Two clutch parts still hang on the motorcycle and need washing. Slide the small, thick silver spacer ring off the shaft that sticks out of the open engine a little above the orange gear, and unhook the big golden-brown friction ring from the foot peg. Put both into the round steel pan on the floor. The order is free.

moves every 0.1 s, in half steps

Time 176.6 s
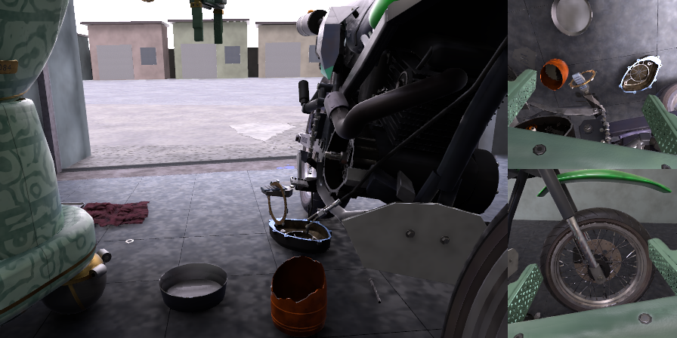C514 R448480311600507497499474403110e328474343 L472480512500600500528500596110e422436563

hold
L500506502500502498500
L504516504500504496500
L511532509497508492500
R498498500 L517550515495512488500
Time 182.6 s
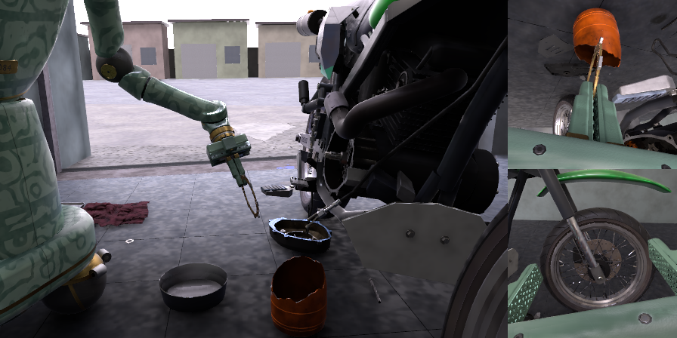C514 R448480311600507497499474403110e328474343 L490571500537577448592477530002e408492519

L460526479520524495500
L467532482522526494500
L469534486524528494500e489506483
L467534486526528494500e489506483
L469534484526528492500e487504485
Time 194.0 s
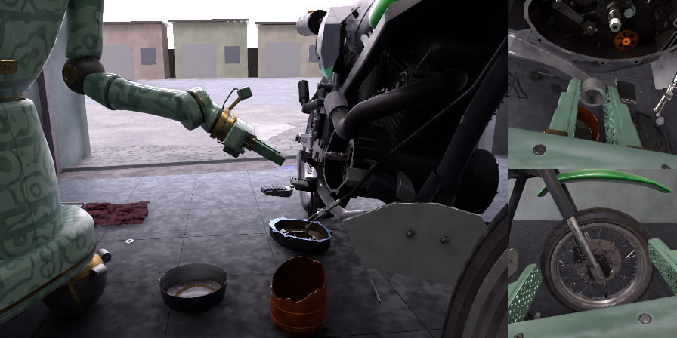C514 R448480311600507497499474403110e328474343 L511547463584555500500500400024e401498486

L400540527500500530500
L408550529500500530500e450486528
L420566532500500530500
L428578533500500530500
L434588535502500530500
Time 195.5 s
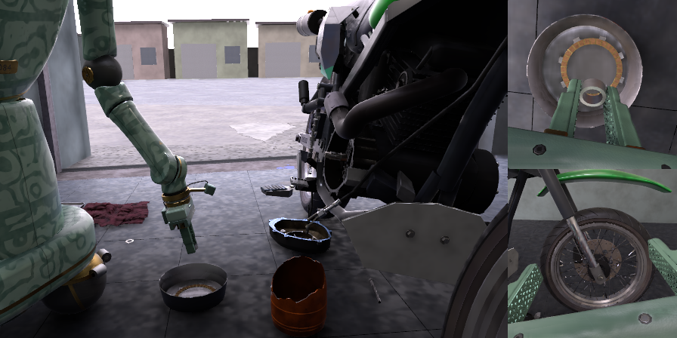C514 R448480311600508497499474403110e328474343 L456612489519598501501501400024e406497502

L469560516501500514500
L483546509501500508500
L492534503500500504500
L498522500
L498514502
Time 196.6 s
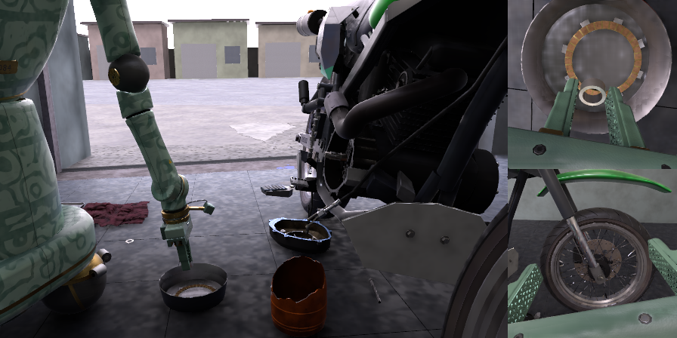C514 R448480311600507497499474403110e328474343 L453622491514599502501502400044e425498492

hold
hold
L500494498500500498535
L502484498500500496500
L506462502501500490500
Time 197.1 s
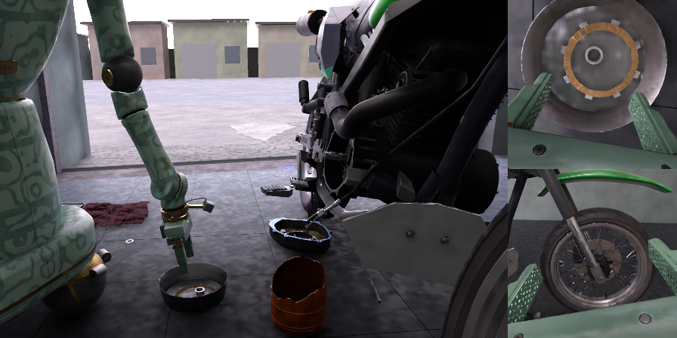C514 R448480311600507497499474403110e328474343 L454620490516599502501502400080e420499495

L510440501503500482500
L514420503502500476500
L518404503502500472500
L518398503502500470500
L516406503502500472500
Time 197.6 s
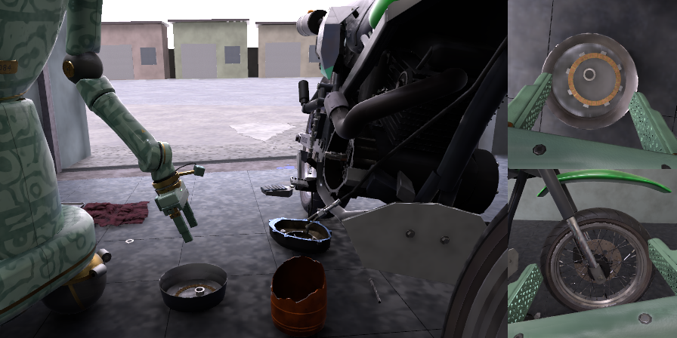C514 R448480311600507497499474403110e328474343 L458597491538593504501504400080e393494506

L514426503502500478500
L510450501501500484500
L506472500501500490500
L502488500
hold
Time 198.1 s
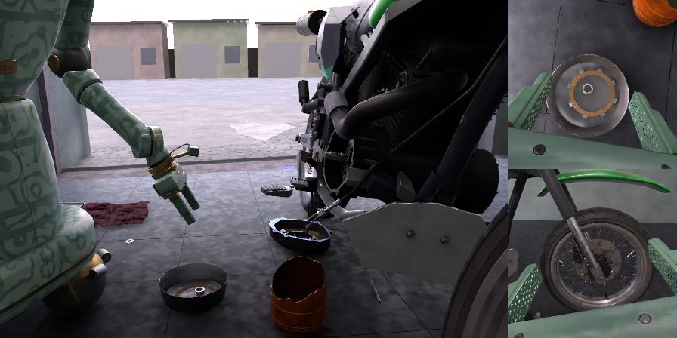C514 R448480311600507497499474403110e328474343 L459588491547588505502505400080e383490507

hold
hold
hold
hold
hold
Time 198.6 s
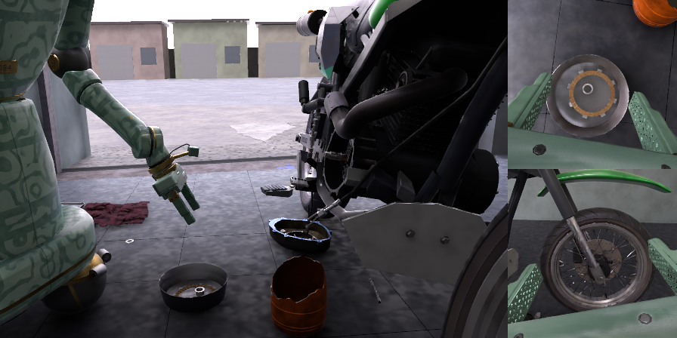C514 R448480311600507497499474403110e328474343 L459588491547588505502505400080e383490507

hold
hold
hold
hold
hold
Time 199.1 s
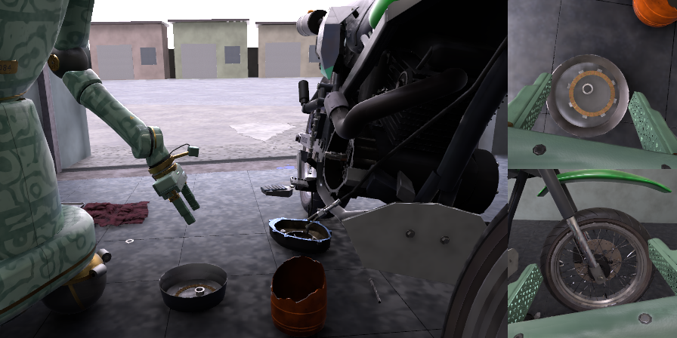C514 R448480311600507497499474403110e328474343 L459588491547588505502505400080e383490507

done
